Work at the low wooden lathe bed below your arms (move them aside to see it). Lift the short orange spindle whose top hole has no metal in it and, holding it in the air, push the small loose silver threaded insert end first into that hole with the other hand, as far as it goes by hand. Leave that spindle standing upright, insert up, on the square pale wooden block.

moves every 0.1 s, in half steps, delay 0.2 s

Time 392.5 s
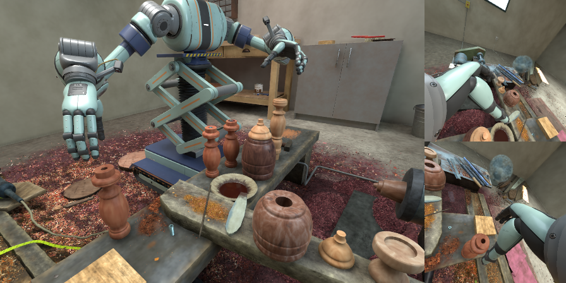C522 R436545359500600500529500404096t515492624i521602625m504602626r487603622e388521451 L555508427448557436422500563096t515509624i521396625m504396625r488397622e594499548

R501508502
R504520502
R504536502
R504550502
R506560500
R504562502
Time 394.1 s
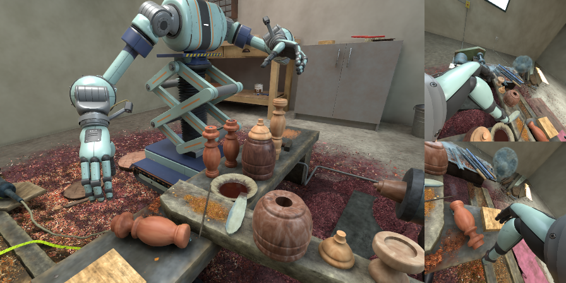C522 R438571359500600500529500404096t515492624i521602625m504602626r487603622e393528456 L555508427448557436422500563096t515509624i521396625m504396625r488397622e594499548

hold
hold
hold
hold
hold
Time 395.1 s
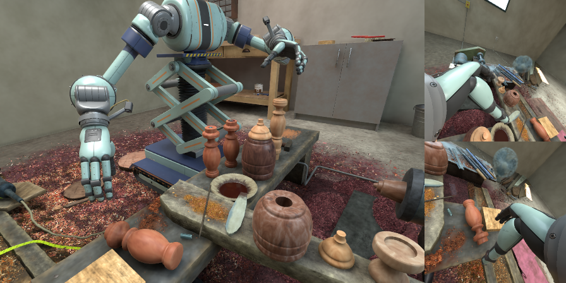C522 R438571359500600500529500404096t515492624i521602625m504602626r487603622e393528456 L555508427448557436422500563096t515509624i521396625m504396625r488397622e594499548

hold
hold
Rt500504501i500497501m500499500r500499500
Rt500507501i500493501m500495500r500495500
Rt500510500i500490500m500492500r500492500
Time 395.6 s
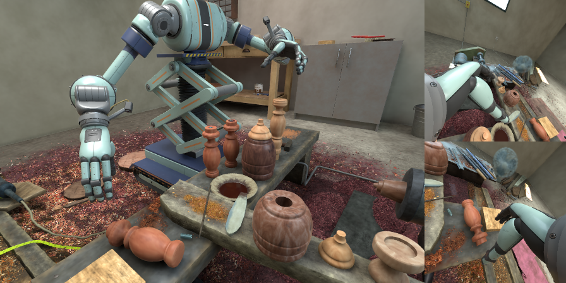C522 R438571359500600500529500404096t515492624i521602625m504602626r487603622e393528456 L555508427448557436422500563096t515509624i521396625m504396625r488397622e594499548

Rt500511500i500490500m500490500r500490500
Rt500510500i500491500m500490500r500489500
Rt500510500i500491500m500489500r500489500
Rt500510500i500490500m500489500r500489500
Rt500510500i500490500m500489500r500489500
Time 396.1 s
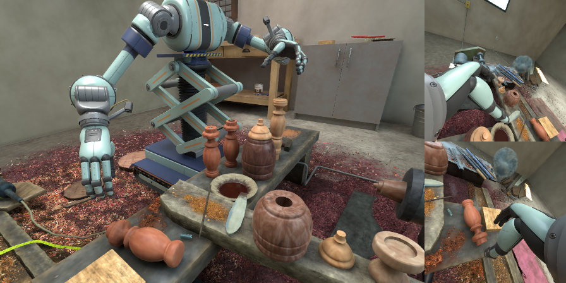C522 R438571359500600500529500404070t515505625i521589626m504591626r488591622e393528456 L555508427448557436422500563096t515509624i521396625m504396625r488397622e594499548

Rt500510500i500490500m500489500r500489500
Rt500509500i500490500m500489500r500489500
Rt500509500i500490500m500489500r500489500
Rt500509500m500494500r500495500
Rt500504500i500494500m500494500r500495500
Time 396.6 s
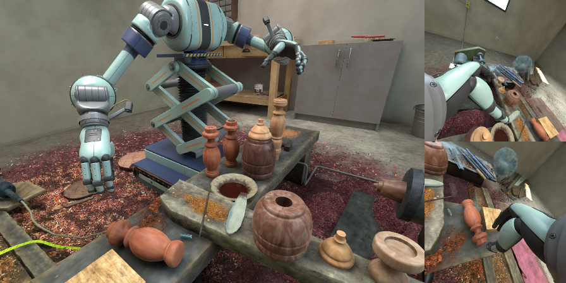C522 R438571359500600500529500404035t515521625i521572626m504572626r488571622e393528456 L555508427448557436422500563096t515509624i521396625m504396625r488397622e594499548

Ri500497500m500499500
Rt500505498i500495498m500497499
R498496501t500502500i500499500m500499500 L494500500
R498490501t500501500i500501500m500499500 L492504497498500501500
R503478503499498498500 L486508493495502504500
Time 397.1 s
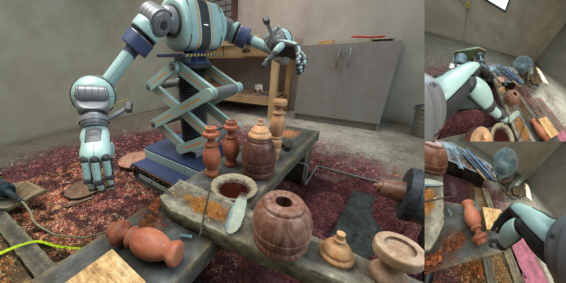C522 R438571359500600500529500404019t515529624i521563625m504565625r488565622e393528456 L555508427448557436422500563096t515509624i521396625m504396625r488397622e594499548

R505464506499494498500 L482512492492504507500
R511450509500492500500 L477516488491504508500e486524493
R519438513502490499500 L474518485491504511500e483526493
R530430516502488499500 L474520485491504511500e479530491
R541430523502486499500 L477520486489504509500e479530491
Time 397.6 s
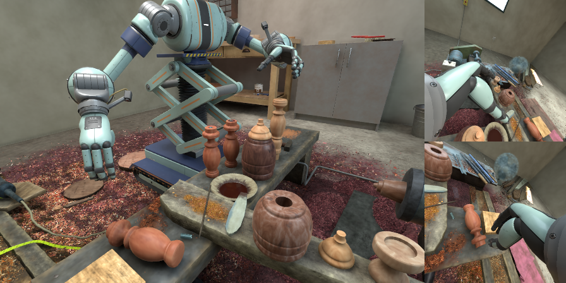C522 R440562360500600500533500406020t515529624i521565625m504564625r488565622e391527456 L551511424444551435424499565096t515509624i521396625m504396625r488397622e592503547

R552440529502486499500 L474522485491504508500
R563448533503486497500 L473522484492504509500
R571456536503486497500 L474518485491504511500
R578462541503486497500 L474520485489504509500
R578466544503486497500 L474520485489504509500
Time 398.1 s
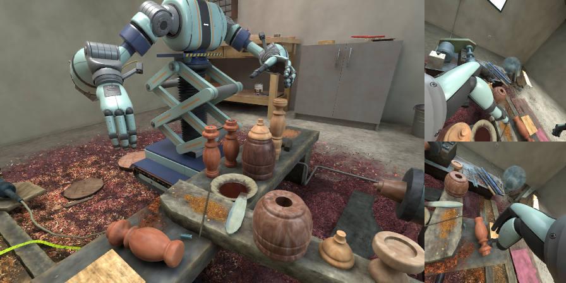C522 R453546367502600501545501411020t515529624i521565625m504564625r488565622e390523450 L544516420437540433427498568096t515509624i521396625m504396625r488397622e586512545

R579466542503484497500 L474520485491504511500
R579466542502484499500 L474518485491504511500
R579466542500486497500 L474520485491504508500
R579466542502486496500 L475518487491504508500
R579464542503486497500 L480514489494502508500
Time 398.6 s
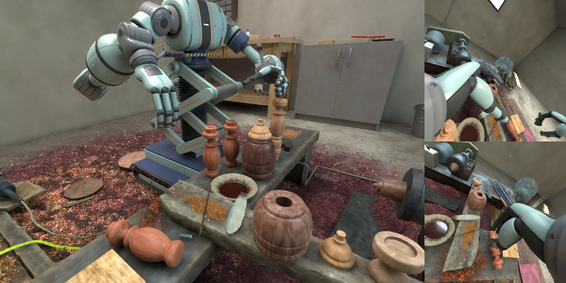C522 R475537379502600503557502418020t515529624i521565625m504564625r488565622e394520440 L537521415431527433430497571096t515509624i521396625m504396625r488397622e579520543

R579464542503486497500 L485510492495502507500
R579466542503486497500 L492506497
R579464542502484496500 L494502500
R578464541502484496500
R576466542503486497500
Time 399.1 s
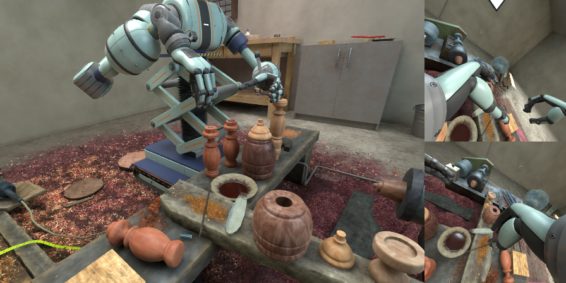C522 R497528390503600506567502426020t515529624i521565625m504564625r488565622e405516426 L533524413428520434432497573096t515509624i521396625m504396625r488397622e573525542

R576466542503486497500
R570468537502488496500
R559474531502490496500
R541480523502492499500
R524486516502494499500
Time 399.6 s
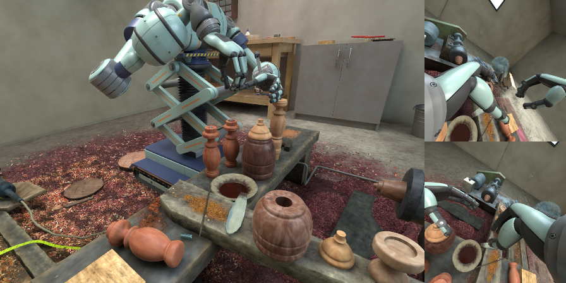C522 R517519400504600508576502435020t515529624i521565625m504564625r488565622e423514414 L533524413428520433432497573096t515509624i521396625m504396625r488397622e573525542

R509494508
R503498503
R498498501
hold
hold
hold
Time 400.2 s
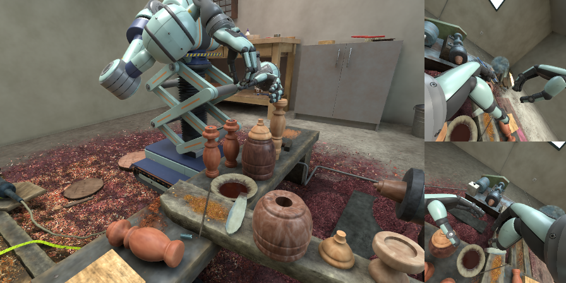C522 R523517403504600509578502438020t515529624i521565625m504564625r488565622e432514413 L533524413428520433432497573096t515509624i521396625m504396625r488397622e573525542

R489502494500504497500t500496500i500503500m500503500r500504500
R476504484502506493500t500493500i500507500m500507500r500507500
R457506469502512487500t500490500i500510500m500510500r500510500
R439508455503518482500t500489500i500511500m500511500r500511500e430516535
R423514445506522476500t500489500i500511500m500511500r500511500e421526553
R415518439506524473500t500489500i500511500m500511500r500511500e426534567
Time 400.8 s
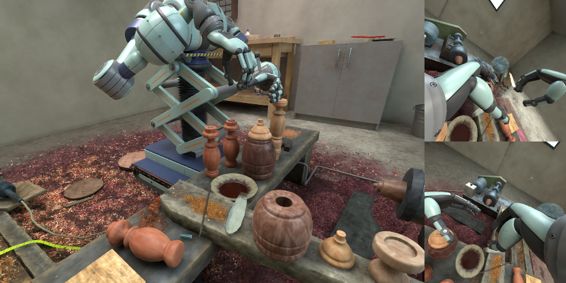C522 R518518399510599510575499434033t515523624i521571625m504571625r488572622e424515415 L533524413428520433432497573096t515509624i521396625m504396625r488397622e573525542

R409524438506526473500t500489500i500511500m500511500r500511500e439544577
R409530441506526473500t500489500i500511500m500511500r500511500
R410542451506526473500t500489500i500510500m500511500r500511500
R411550458505526475500t500492500i500507500
R410560464506526473500
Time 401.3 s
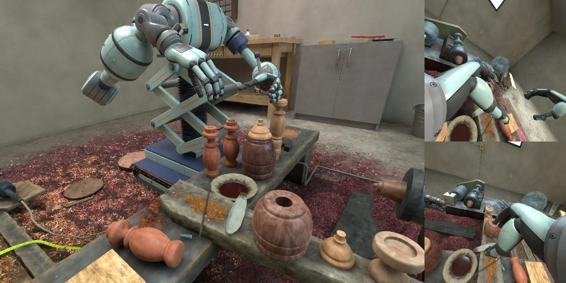C522 R497523383536593510557487419068t515506625i521589626m504589626r488589622e404525435 L533524413428520434432497573096t515509624i521396625m504396625r488397622e573525542

R413566467506526473500
R413568470506526473500
R413568473506526473500
R413568473505526472500
R414568471505528472500
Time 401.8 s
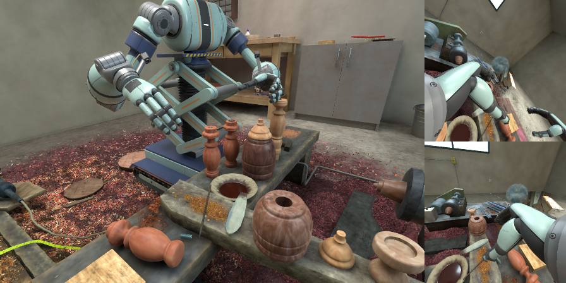C522 R475539373560580503531481407083t515498625i521596626m504596626r487597622e400536461 L533524413428520433432497573096t515509624i521396625m504396625r488397622e573525542

R415568473506526473500
R415568473506526473500
R417568472506526473500
R421568473506526473500
R431572478506526473500
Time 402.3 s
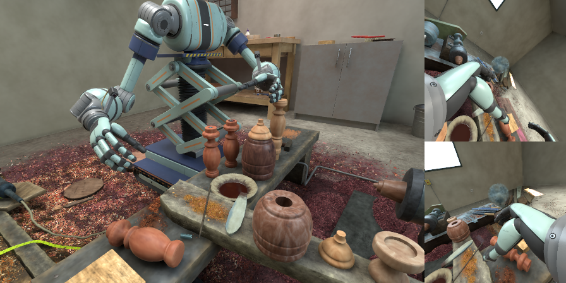C522 R452557365577562490502482402083t515498625i521596626m504596626r487597622e404541474 L533524413428520433432497573096t515509624i521396625m504396625r488397622e573525542

R440578483506528473500
R454582487506528473500
R465584491506526473500
R475576495506522476500
R480564496504520480500
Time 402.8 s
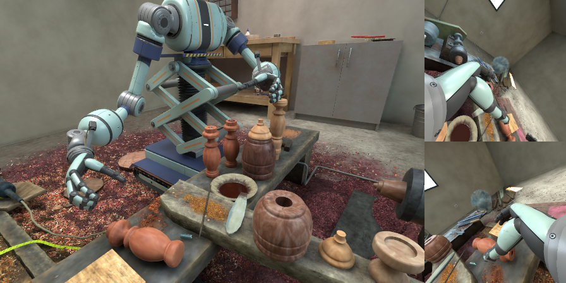C522 R435576358586542473474491404083t515498625i521596626m504596626r487597622e415546473 L533524413428521433432497573096t515509624i521396625m504396625r488397622e573525542

R486546496504514486500
R492530499503510492500
R494512500
R498504501
hold
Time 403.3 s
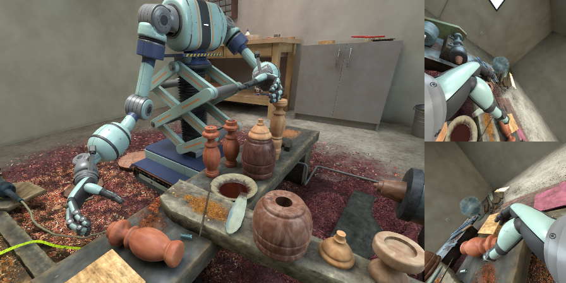C522 R431591356587529461459500409083t515498625i521596626m504596626r487597622e423548468 L533524413428521433432497573096t515509624i521396625m504396625r488397622e573525542

R498498501499500498500
hold
R500498500
R500500500t500501500i500499500m500499500r500499500
R504504499t500504500i500496500m500496500r500496500
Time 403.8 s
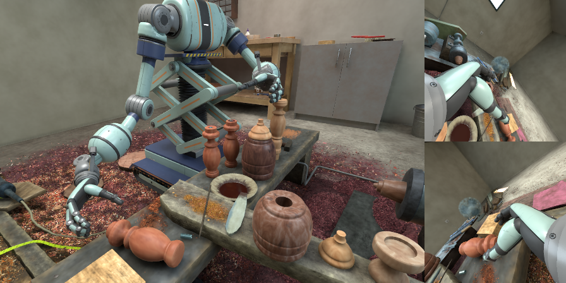C522 R430592356587529460458500409083t515498625i521596626m504596626r487597622e424548468 L533524413428520433432497573096t515509624i521396625m504396625r488397622e573525542

R507510496t500508501m500498500
R515518493501498502500t501500500i500501500r500500499
R521526487t500501500i500499500m500499500r500499500
R527530485500498500500t500511500i500493500m500496499
R527530485500498500500t500499500i500500499m500499500r500499500
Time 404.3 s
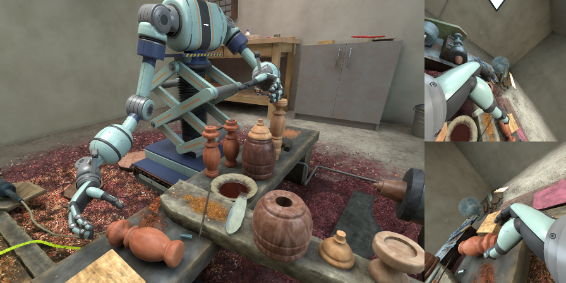C522 R432594355587529460459500409076t515503625i521593626m504594626r488593622e425548466 L533524413428520433432497573096t515509624i521396625m504396625r488397622e573525542

R525524486t500501500i500499500m500499500
R522514489t500494499i500503500m500501500
R522508492
R520506493m500501500
R514502495
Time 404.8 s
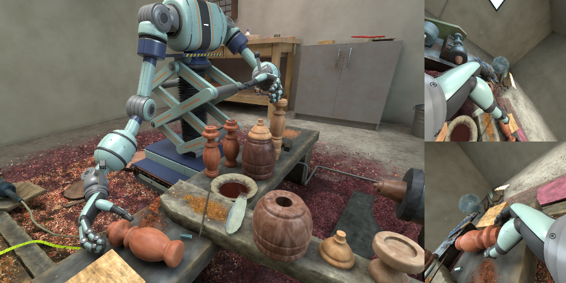C522 R439601352588529462460500408072t515504625i521591625m504592625r488593621e429547457 L533524413428520433432497573096t515509624i521396625m504396625r488397622e573525542

R507500496
R503500500
hold
hold
R500498500t500504500i500497500m500496500r500496500
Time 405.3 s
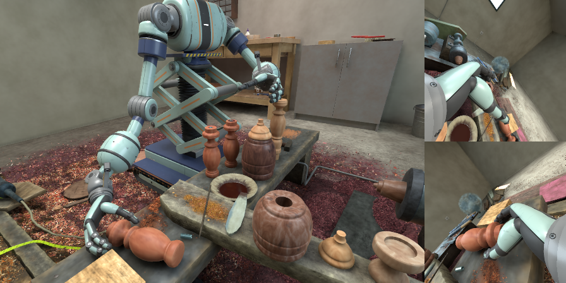C522 R443602350588529462460500408076t515502624i521592626m504592625r488593621e431546455 L533524413428520433432497573096t515509624i521396625m504396625r488397622e573525542

Rt500508500i500494500m500493500r500493500
R501498502500498500500t500511500i500491500m500490500r500490500
Rt500511500i500490500m500490500r500489500
R501498502t500511500i500489500r500489500
R503498500t500501500i500501500m500499500r500496500
R504498499t501513499i500496499m500498499
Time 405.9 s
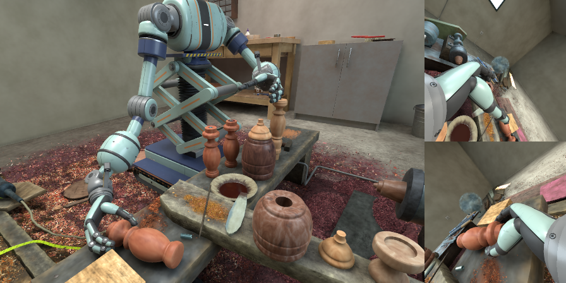C522 R443602350588530462461500408059t515510624i521583626m504584625r488582621e431546455 L533524413428520433432497573096t515509624i521396625m504396625r488397622e573525542

R503498497t502526496i499490499m500495499
R503496497t502532493i499483498m500491498r500496500
R502496499t501527494m500491498r501493499
R503498500t501529492i500479496m500487497r501492499
R503498500t501530492m501489498r501492499
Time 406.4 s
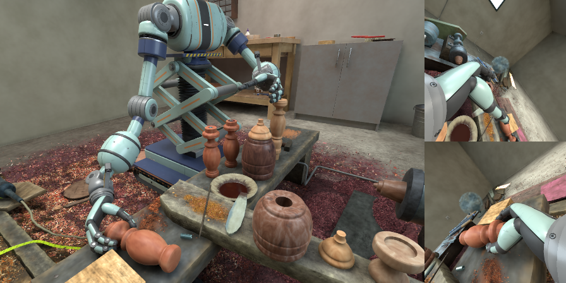C522 R444602350588530463461500408048t516518624i521580625m504581625r487580622e431546455 L533524413428520433432497573096t515509624i521396625m504396625r488397622e573525542

Rt501529492i499481497m500492500r501492499
Rt501526493r501492499
Rt499523493i499487498m500494499r501491498
hold
hold
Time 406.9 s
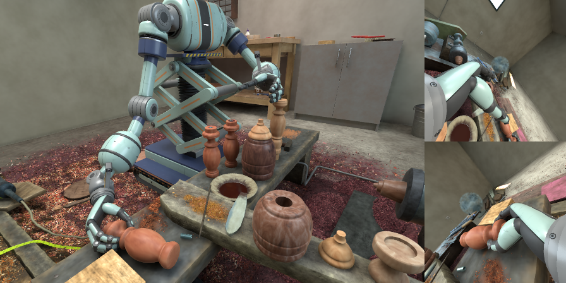C522 R444602349588529462461500408032t517525623i521572624m504573625r487575621e432546455 L533524413428520433432497573096t515509624i521396625m504396625r488397622e573525542

R501494502
R501486502500500503500
R503472500501500504500
R502460499502500506500
R503450497504500507500t499519495i499488498m500497499
R506446495505500512500t501522494i499487498m501496500r501493499
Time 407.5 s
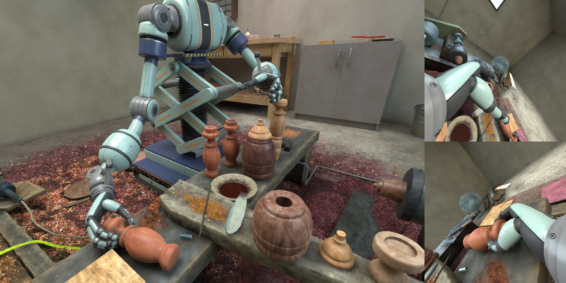C522 R445598349587532463461500408031t515526622i521571624m504572624r487573621e431547458 L533524413428520433432497573096t515509624i521396625m504396625r488397622e573525542

R510442494509500519500
R515440493511500525500
R518444493511500528500
R520448493511500528500e481490493
R522454492512498529500e505498482
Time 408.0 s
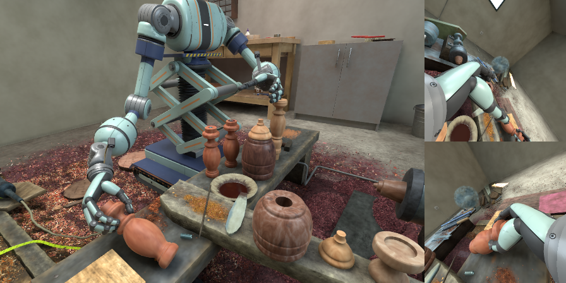C522 R448586348580550466461500408031t514526622i521571624m504572624r487572621e422548467 L533524413428520433432497573096t515509624i521396625m504396625r488397622e573525542

R522454489512498532500e525502471
R525458489513496534500
R526458488513496534500
R529460488513494534500
R532460488512490535500
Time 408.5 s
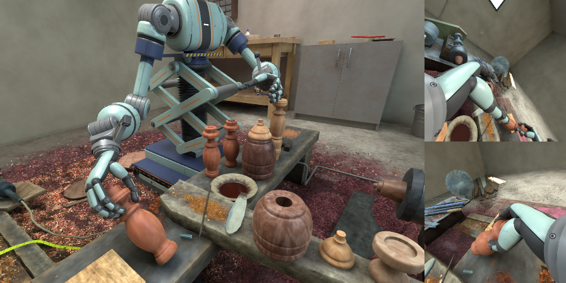C522 R454575346561575475463500407030t514526622i521571624m504572624r487571621e422547464 L533524413428520433432497573096t515509624i521396625m504396625r488397622e573525542

R534458487512486535500
R534460487510486533500t503522494r501493499
R532462488509484532500
R529464491508480530500
R526466490505478527500
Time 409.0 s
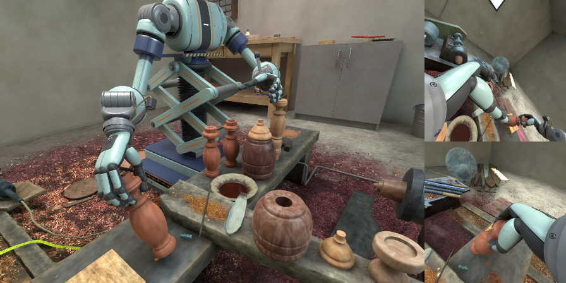C522 R462567342535593489473499404030t515526622i521571624m505572624r487571621e425543450 L533524413428521433432497573096t515509624i521396625m504396625r488397622e573525542

R525470492504476526500
R520474493503480521500
R513480497502486514500
R506488500502492509500
hold
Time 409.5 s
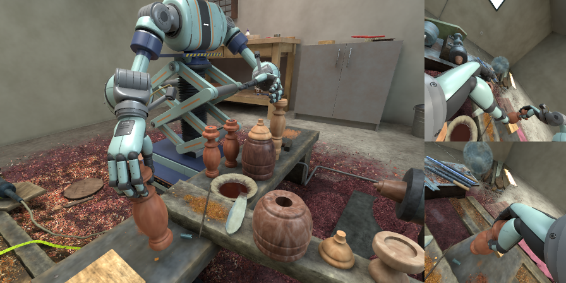C522 R467560340513599498492499400030t515526622i521571624m505572624r487571621e425536437 L533524413428520433432497573096t515509624i521396625m504396625r488397622e573525542

R500494500
hold
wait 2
R501488504500498500500
R505478509498494501500
R510460515498488501500
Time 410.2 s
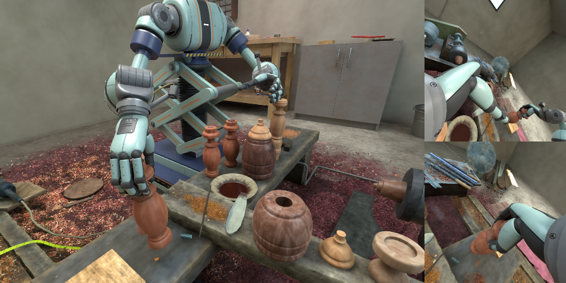C522 R468559340510599500494500400030t515526622i521571624m505572624r487571621e425535435 L533524413428521433432497573096t515509624i521396625m504396625r488397622e573525542

R516448521500484500500
R522440528500480500500
R531438539498476501500
R541444550500474503500
R548452559501474502500
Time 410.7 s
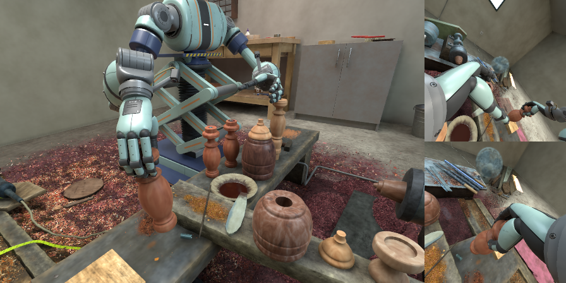C522 R471550344510600500506500400030t515526622i521571624m505572624r487571621e423533434 L533524413428520433432497573096t515509624i521396625m504396625r488397622e573525542

R552462563500474500500
R556466568500474500500
R556468570501474502500
R558468569501474502500
R558468569500474500500
